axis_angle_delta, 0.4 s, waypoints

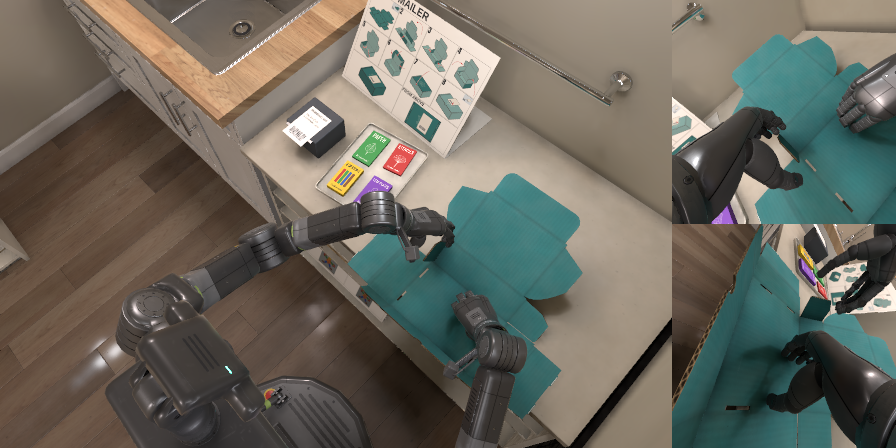R 552 -136 799, 24 -7 -97, 26 96 -1, 65, tips 15 7 124, 21 87 125, 4 87 126, -13 87 122, -28 89 109. L 584 35 886, -5 -16 -99, -96 28 0, 75, tips 15 -2 125, 21 -92 125, 4 -92 125, -13 -92 122, -27 -93 108. Base. Camera 177 -246 1979, 24 39 -89, 75 -66 -9

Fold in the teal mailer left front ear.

right position: -0.1 0.0 -1.1; rotation: -0.89 0.45 -0.06 1.9; gripper: 6.8; thumb: 0.0 0.0 0.0; index: 0.2 0.5 0.0; middle: 0.0 0.0 0.0; ring: 0.0 0.0 0.0; little: 0.0 0.0 0.0
left position: -7.8 0.9 1.3; rotation: -0.12 -0.98 -0.16 19.7; gripper: 7.5; thumb: 0.0 -0.1 0.0; index: 0.0 0.1 0.0; middle: 0.0 0.0 0.0; ring: 0.0 0.0 0.0; little: 0.0 0.0 0.0
base: 0.0 0.0 0.0
